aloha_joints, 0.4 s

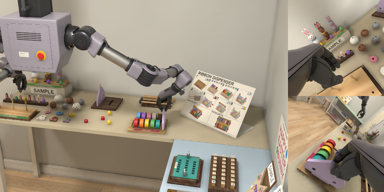R joints 2 58 69 96 -94 -117, 319 -572 925, 6 4 -100, -10 99 3, 4, tips 15 39 124, 21 58 126, 5 58 125, -12 43 56, -28 40 51. L joints -33 25 138 9 -67 20, 312 323 975, 0 0 -100, -100 0 0, 20, tips 15 -30 125, 22 -65 126, 5 -64 125, -11 -40 67, -27 -37 59. Torso joints 577. Base. Camera -1583 -865 1849, 90 19 -40, 21 -98 0
[-0.575, 0.435, 2.411, 0.158, -1.164, 0.349, 0.21, 0.015, -0.030, 0.125, 0.022, -0.065, 0.126, 0.005, -0.064, 0.125, -0.011, -0.040, 0.067, -0.027, -0.037, 0.059, 0.026, 1.020, 1.199, 1.682, -1.646, -2.043, 0.04, 0.015, 0.039, 0.124, 0.021, 0.058, 0.126, 0.005, 0.058, 0.125, -0.012, 0.043, 0.056, -0.028, 0.040, 0.051, 0.577, 0.000, 0.000, 0.000]

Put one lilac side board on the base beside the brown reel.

[-0.574, 0.434, 2.411, 0.158, -1.165, 0.348, 0.21, 0.015, -0.029, 0.125, 0.022, -0.064, 0.126, 0.005, -0.064, 0.125, -0.011, -0.041, 0.066, -0.027, -0.037, 0.059, 0.112, 0.964, 1.108, 1.608, -1.720, -2.054, 0.00, 0.020, 0.071, 0.108, 0.019, 0.038, 0.117, 0.005, 0.043, 0.117, -0.012, 0.043, 0.056, -0.027, 0.039, 0.051, 0.577, 0.000, 0.000, 0.000]
